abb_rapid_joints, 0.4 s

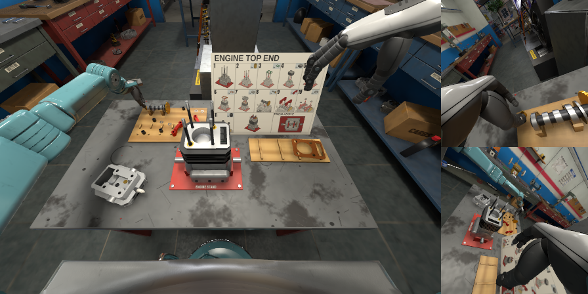R joints 131 68 -88 117 118 -73 -6, 431 -215 329, 0 0 -100, 50 87 1, 72, tips 15 3 125, 21 90 126, 4 90 126. L joints 82 31 -64 41 56 -50 34, 747 364 49, 5 -15 -99, -94 -34 0, 11, tips 16 -28 125, 15 -65 126, 7 -43 74. Torso joints 212. Base. Head 0 55. Camera 181 0 494, 57 0 -82, 0 -100 0
T_ROB_R: MoveAbsJ [130.7,67.6,-87.5,117.4,117.6,-72.7,-5.7], vmax, fine, tool0;
T_ROB_R: g_MoveTo 71.7;
T_ROB_R: Set_thumb [15.1,3.4,124.5];
T_ROB_R: Set_index [20.8,89.9,125.6];
T_ROB_R: Set_middle [4.4,90.4,125.8];
T_ROB_L: MoveAbsJ [82.1,31.5,-64.4,41.2,56.0,-50.1,34.3], vmax, fine, tool0;
T_ROB_L: g_MoveTo 11.1;
T_ROB_L: Set_thumb [15.6,-28.3,124.7];
T_ROB_L: Set_index [14.9,-65.3,126.0];
T_ROB_L: Set_middle [6.6,-43.4,73.9];
Set_torso [212.1];
Set_base [0.0,0.0,0.0];
Set_head [0.1,54.9];

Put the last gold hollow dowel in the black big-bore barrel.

T_ROB_R: g_MoveTo 71.5;
T_ROB_R: Set_thumb [15.2,3.0,124.6];
T_ROB_R: Set_index [20.8,90.1,125.6];
T_ROB_R: Set_middle [4.5,90.7,125.8];
T_ROB_L: MoveAbsJ [80.9,28.9,-64.0,36.3,56.2,-47.0,32.3], vmax, fine, tool0;
T_ROB_L: g_MoveTo 11.4;
T_ROB_L: Set_thumb [15.7,-27.8,124.7];
T_ROB_L: Set_index [14.8,-65.1,126.0];
T_ROB_L: Set_middle [6.5,-43.5,74.1];
Set_head [0.0,55.0];
